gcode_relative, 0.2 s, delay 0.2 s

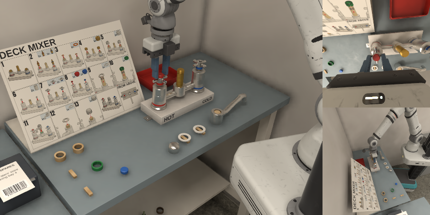R 515 290 161, -1 0 -100, 39 -92 0, 30. Camera -453 610 725, 78 -27 -57, -29 -95 4

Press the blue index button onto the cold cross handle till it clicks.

G91 G1 X-15.1 Y10.6 Z14.4 A0.0 B0.0 C0.0 S36.2
